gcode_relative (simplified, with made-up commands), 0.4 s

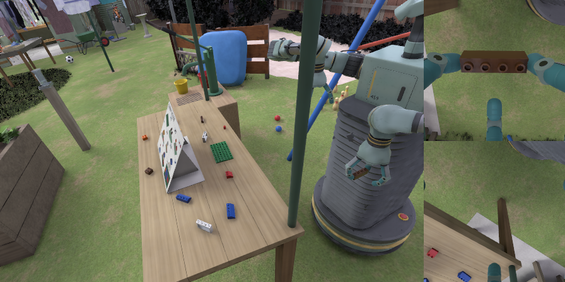R 349 -158 268, 0 0 -100, 0 100 0, 142, tips 0 -82 147, 71 41 147, -71 41 147. L 430 189 153, 0 0 -100, -88 -47 0, 65, tips 0 43 147, 37 -22 147, -30 -17 146. Base. Camera 1059 498 802, -25 -76 -60, -89 42 -16

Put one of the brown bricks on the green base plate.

T1 G91 G1 X0.0 Y-0.4 Z0.0
T2 G91 G1 X-0.1 Y-0.3 Z0.1 A0.0 B0.0 C0.0 S49.7
M100 (base) -2.7 -47.5 3.3
